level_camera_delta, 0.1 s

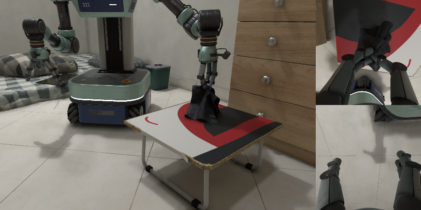R -543 262 1091, 0 100 0, 99 0 -11, 126, tips 0 -75 146, 12 74 147, -12 74 147. L 191 231 879, 5 100 0, -68 3 -73, 0, tips 0 15 143, 12 4 145, -12 3 144. Camera 559, 0 34 94, 100 0 0

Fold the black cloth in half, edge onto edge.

R500500500500500500500 L498467504496506493500t500481491i500515492m500513493
